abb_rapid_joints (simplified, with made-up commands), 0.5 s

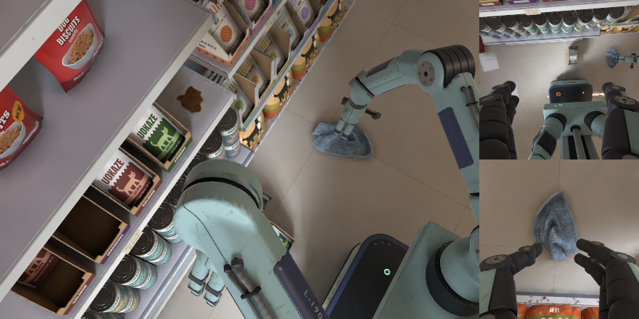R joints 37 62 -6 86 -34 26 -112, 508 -553 175, 0 0 -100, 0 100 0, 60, tips 0 -42 177, 15 40 178, -15 40 178. L joints -38 24 -10 60 -64 134 65, 522 106 925, 0 0 -100, 0 -100 0, 152, tips 0 92 177, 15 -91 178, -15 -91 178. Torso joints 93. Camera 427 171 1660, 22 -25 -94, -84 -54 -5
T_ROB_R: MoveAbsJ [37.3,61.8,-6.1,85.6,-33.8,25.6,-111.6], v10, fine, tool0;
T_ROB_R: g_MoveTo 60.4;
T_ROB_R: Set_thumb [0.0,-42.4,176.7];
T_ROB_R: Set_index [15.2,40.5,177.8];
T_ROB_R: Set_middle [-15.2,40.5,177.8];
T_ROB_L: MoveAbsJ [-37.6,23.7,-10.0,60.0,-64.1,134.3,65.4], v10, fine, tool0;
T_ROB_L: g_MoveTo 152.3;
T_ROB_L: Set_thumb [0.0,92.1,176.6];
T_ROB_L: Set_index [15.2,-90.6,178.0];
T_ROB_L: Set_middle [-15.2,-90.6,178.0];
Set_torso [93.0];

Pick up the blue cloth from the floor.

T_ROB_R: MoveAbsJ [37.0,61.3,-6.4,86.0,-33.2,25.6,-112.0], v150, fine, tool0;
T_ROB_R: g_MoveTo 60.8;
T_ROB_R: Set_thumb [0.0,-41.7,177.2];
T_ROB_R: Set_index [15.2,40.7,177.6];
T_ROB_R: Set_middle [-15.2,40.7,177.6];
T_ROB_L: MoveAbsJ [-37.8,24.1,-10.2,58.6,-65.2,136.1,63.9], v150, fine, tool0;
Set_torso [41.4];
